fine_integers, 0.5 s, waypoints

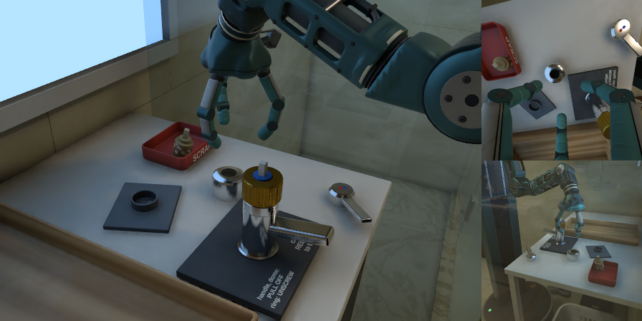R 464 66 135, -1 0 -100, -96 28 1, 72, tips 0 -44 153, 38 22 152, -38 22 153. Base. Camera -2 442 434, 66 -55 -51, -63 -78 4
46372,6602,13481,18741,-25099,-77,7191,0,-4427,15276,3820,2206,15230,-3843,2219,15284,0,0,0

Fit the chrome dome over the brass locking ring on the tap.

48438,5890,6019,21823,-22642,16,7195,0,-4424,15280,3755,2169,15227,-3834,2214,15291,-6,0,1
